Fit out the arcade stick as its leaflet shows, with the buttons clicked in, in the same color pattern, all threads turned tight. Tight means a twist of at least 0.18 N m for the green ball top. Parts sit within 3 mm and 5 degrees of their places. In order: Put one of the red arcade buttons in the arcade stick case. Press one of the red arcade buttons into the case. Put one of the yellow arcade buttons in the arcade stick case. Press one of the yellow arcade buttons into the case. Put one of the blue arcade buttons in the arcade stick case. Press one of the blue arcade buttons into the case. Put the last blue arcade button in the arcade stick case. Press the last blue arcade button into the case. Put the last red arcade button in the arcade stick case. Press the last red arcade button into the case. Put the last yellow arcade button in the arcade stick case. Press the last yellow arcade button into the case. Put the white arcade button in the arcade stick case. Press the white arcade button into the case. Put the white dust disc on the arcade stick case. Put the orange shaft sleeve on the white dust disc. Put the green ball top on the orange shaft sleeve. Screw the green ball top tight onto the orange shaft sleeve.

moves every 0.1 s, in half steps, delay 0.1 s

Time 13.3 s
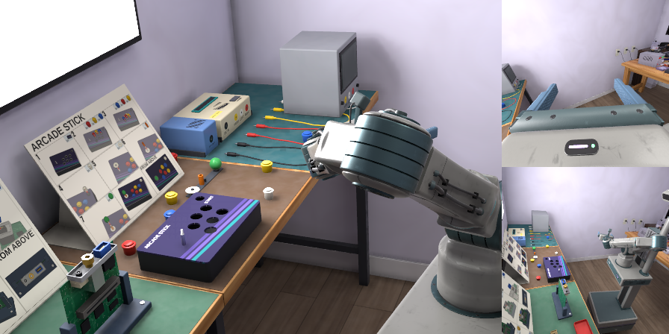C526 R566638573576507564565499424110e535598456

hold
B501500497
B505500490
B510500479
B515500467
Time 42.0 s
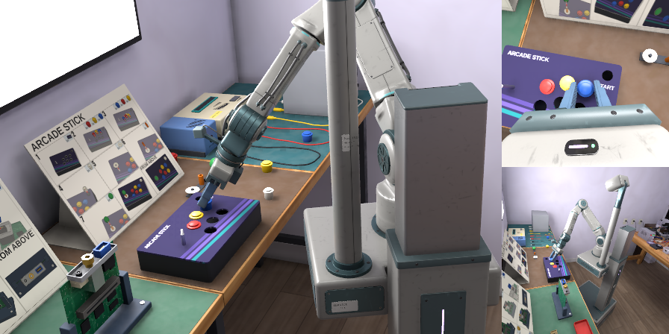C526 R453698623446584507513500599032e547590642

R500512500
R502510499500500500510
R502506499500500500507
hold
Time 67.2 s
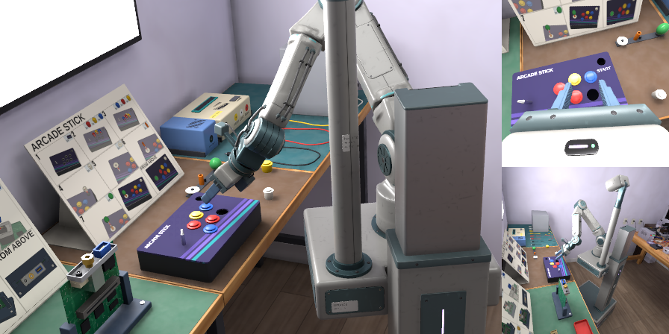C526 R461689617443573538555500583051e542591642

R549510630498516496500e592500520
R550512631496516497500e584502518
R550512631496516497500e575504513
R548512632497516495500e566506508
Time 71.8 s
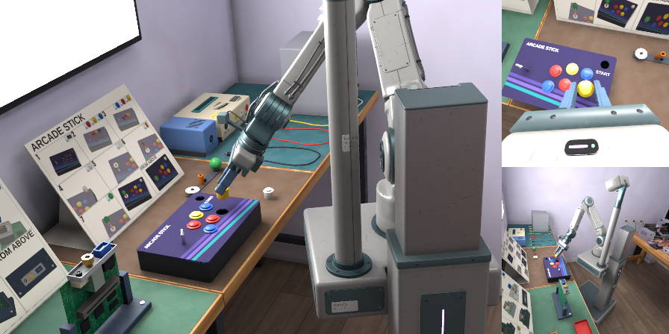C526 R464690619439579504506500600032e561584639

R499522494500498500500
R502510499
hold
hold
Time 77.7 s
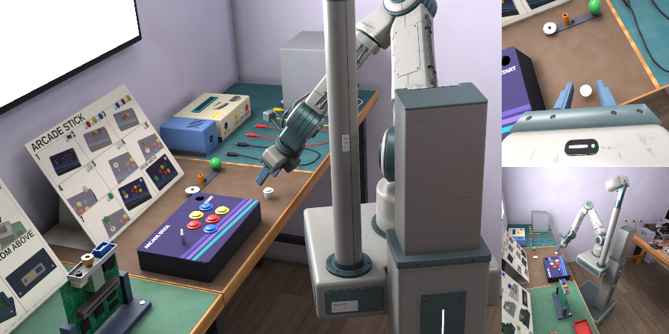C526 R491702656455580540566500575045e581598650

R499540498
R500532500e497540526
R499518498e499526516
R500508500500500500476e501510506
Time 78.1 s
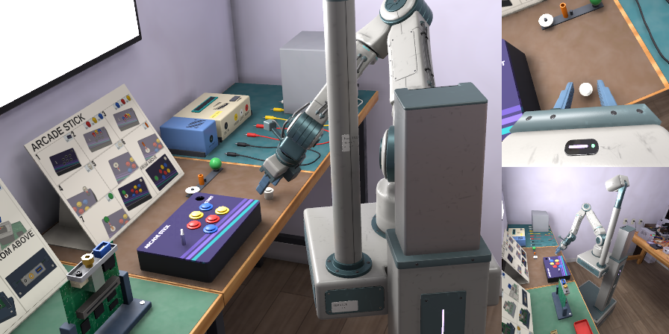C526 R490710656455580540566500575045e580607657

Re501502502
R501502502
R501502502
R501502502500500500494
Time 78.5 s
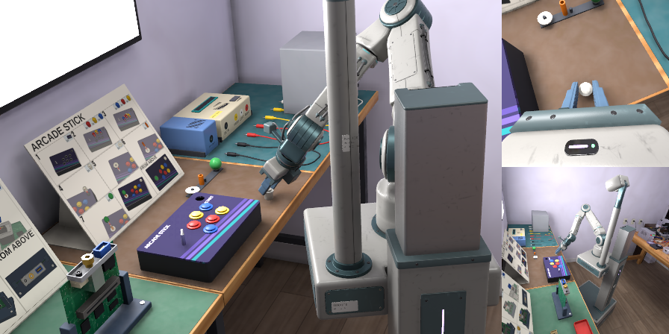C526 R490710656455580540566500575026e580607657

hold
hold
R499480498
R492456497
R466436485500496500500
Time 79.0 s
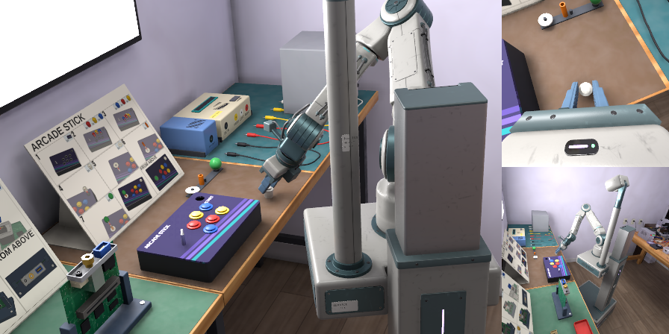C526 R490708656455580540566500575026e580606656

R438432472500494500500
R409438459500490500500e429450467
R394446449500488500500e418468477
R386454446500486500500e414482482
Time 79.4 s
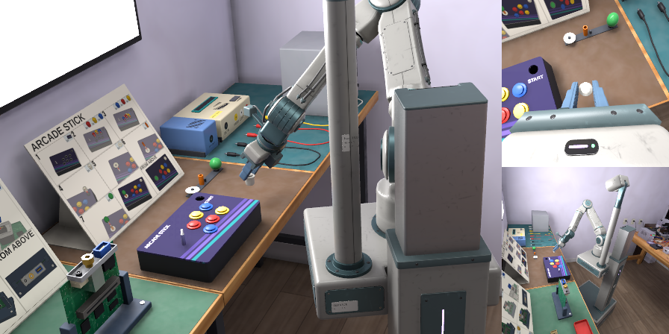C526 R477695650453580538562500578026e572593648

R386458448500486500500e414488482
R394474451500488500500e416504491
R410494456500490500500e421518502
R440522471
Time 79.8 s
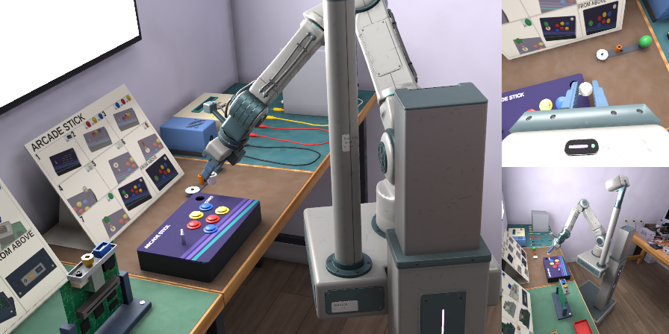C526 R455688639450580533555499584026e554591645

R472536487499496503500
R492532497
R500520500
hold
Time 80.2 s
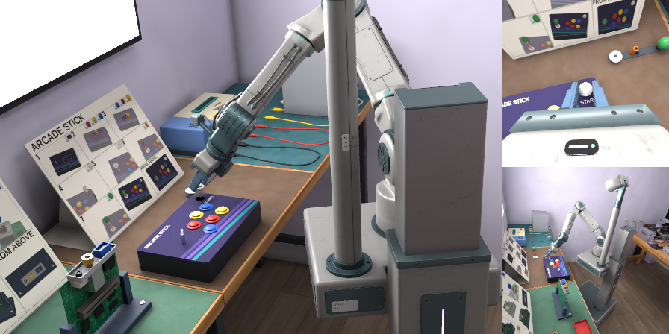C526 R449694636448580532553501585026e545597648

R502504499
hold
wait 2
R500502500
R498504501
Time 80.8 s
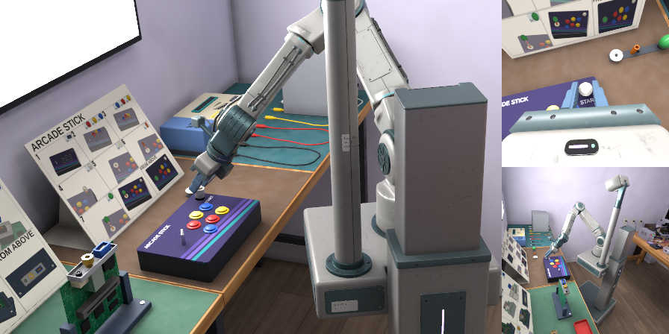C526 R449695636449580532553500585026e545598648

R498508501
R500510500
R500512500
R500512500
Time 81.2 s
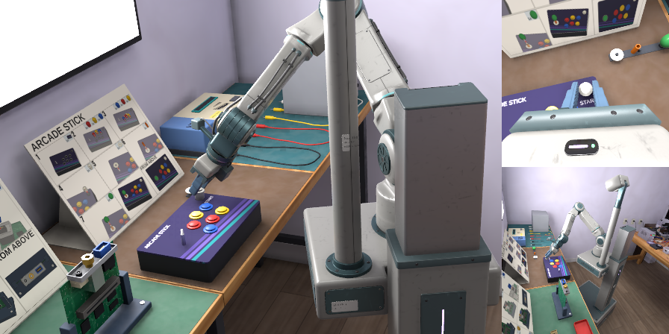C526 R449697636449580532553500585026e544599649

R500512500502500499500
R502510499
R502510499
R500512500
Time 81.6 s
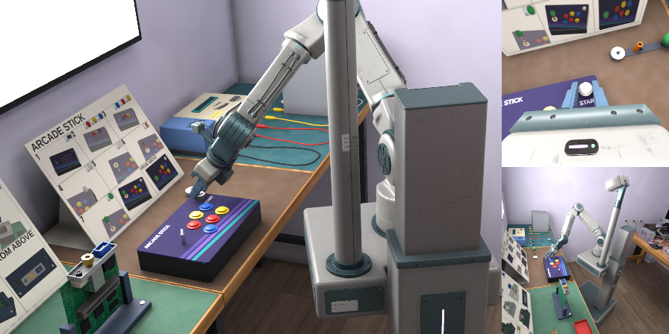C526 R449699636449580532553500585026e542601650

R500510500500500500510
R500504500500500500507
hold
hold
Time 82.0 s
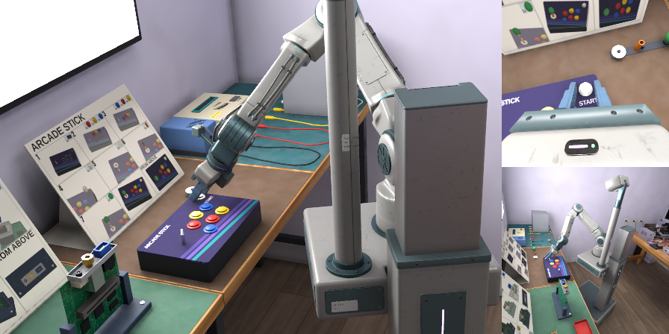C526 R449701636449580532553500585033e542602650

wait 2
R500484500
R498472501e513482489
R498476501
hold
